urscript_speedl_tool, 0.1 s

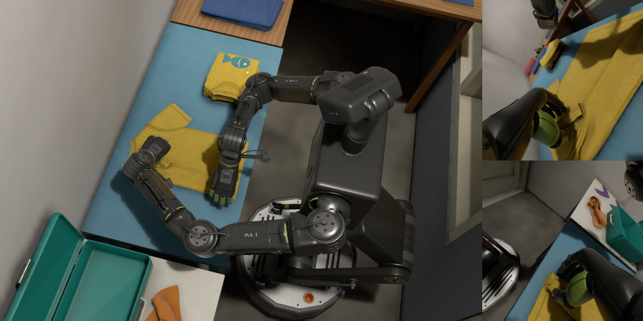R 61 1421 621, 5 99 15, -24 16 -96, 32, tips 15 23 124, 21 70 125, 4 70 125, -12 71 122, -28 72 109. L -176 1421 741, -17 95 24, -55 11 -83, 32, tips 15 -24 124, 21 -70 126, 4 -70 125, -12 -70 121, -28 -72 109. Base. Camera 2234, 6 89 46, 100 -7 0

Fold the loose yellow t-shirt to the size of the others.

speedl(in_tool([0.003, -0.031, 0.017, 0.21, 0.01, 0.01]), a=5) # right
rq_move(170) # right
set_thumb([0.000, 0.000, 0.000]) # right
set_index([0.000, 0.000, 0.000]) # right
set_middle([0.000, 0.000, 0.000]) # right
set_ring([0.000, 0.000, 0.000]) # right
set_little([0.000, 0.000, 0.000]) # right
speedl(in_tool([0.003, -0.007, 0.012, 0.22, -0.06, 0.02]), a=5) # left
rq_move(171) # left
set_thumb([0.000, 0.000, 0.000]) # left
set_index([0.000, 0.000, 0.000]) # left
set_middle([0.000, 0.000, 0.000]) # left
set_ring([0.000, 0.000, 0.000]) # left
set_little([0.000, 0.000, 0.000]) # left
set_base([0.000, 0.000, 0.00])
